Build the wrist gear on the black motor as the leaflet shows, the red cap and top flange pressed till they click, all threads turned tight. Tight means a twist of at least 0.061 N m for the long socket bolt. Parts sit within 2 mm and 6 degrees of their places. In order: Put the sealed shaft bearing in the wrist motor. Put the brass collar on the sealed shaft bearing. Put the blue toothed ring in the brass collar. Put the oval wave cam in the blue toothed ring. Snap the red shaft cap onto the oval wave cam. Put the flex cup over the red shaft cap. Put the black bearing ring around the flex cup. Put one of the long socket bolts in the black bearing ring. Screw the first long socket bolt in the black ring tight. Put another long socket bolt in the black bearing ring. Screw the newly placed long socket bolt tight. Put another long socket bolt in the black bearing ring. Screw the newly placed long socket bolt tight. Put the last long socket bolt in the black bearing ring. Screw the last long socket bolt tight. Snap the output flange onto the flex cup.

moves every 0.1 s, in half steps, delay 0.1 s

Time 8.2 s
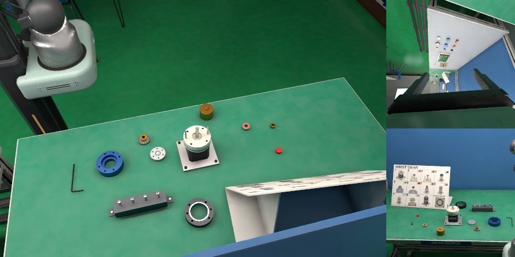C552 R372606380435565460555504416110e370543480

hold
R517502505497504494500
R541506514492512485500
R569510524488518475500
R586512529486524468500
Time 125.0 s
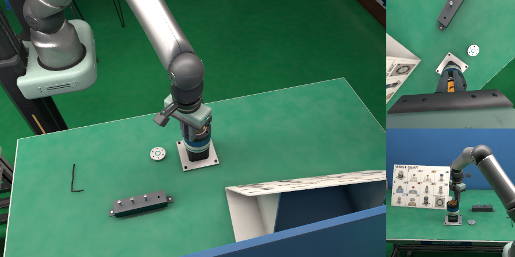C552 R497671377500600500413500549012e447570440

R507500498500396500500
R504500498500436500500
R500500500500488500488
R496500502500546500500
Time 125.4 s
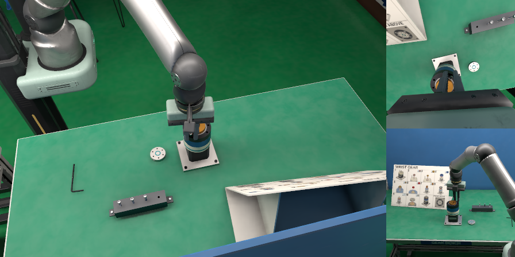C552 R498671377500600500400500491012e444570435

R493500502500590500500
R494500503500608500500
R493500504500612500500
R495500506500612500500
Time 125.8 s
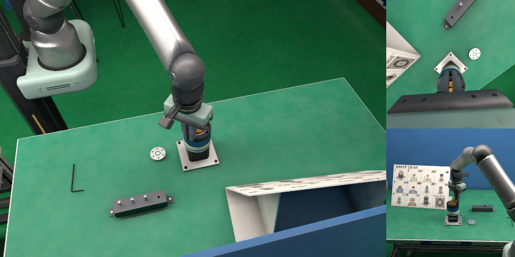C552 R497671377500600500417500556007e447570439

R496498507500602500500
R499498504500562500500
R499498501500514500510
R501498499500456500505
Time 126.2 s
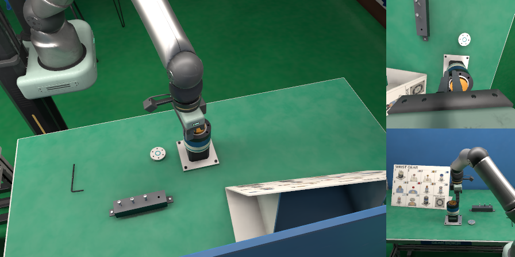C552 R496671378500600500462500593007e450571444

R503498497500408500500
R504500493500392500500
R505500494500390500500
R507500498500388500500
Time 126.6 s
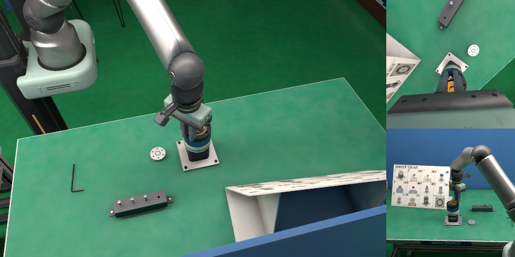C552 R497671377500600500413500549012e447570441

R507500498501396501500
R504500498501436501500
hold
hold
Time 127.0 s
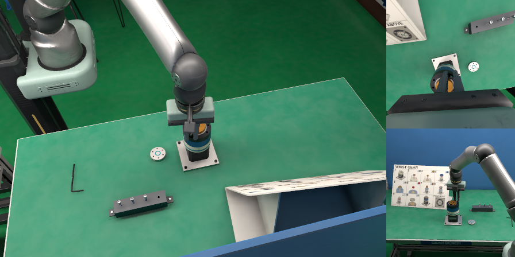C552 R498671377500600500400500490012e444570436

hold
R497500500500548500488
R493500502500596500500
R493500504500610500500
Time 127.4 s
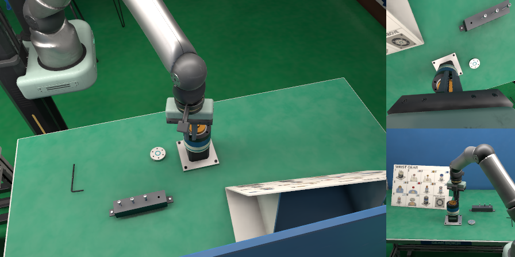C552 R498671377500600500401500516007e445570437

R493500504500610500500
R495500506500610500500
R496500507500602500500e515504522
R499500504500564500500e507502513
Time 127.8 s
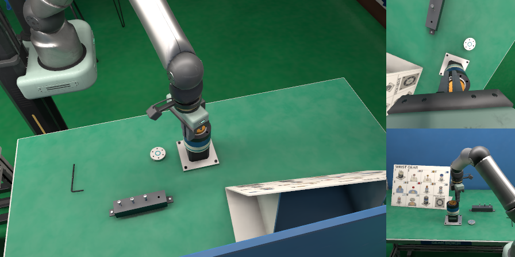C552 R496671378500600500455500589007e450571444

R499500501500514500510
R501500499500456500505
R504500496500408500500
R505500494500390500500
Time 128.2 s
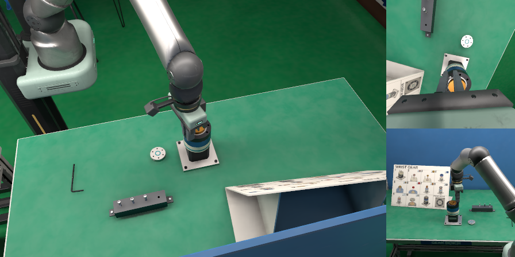C552 R497671378500600500441500581012e449571443

R505500494500390500500
R506500497500390500500
R506500500500396500500
R506500500500436500500
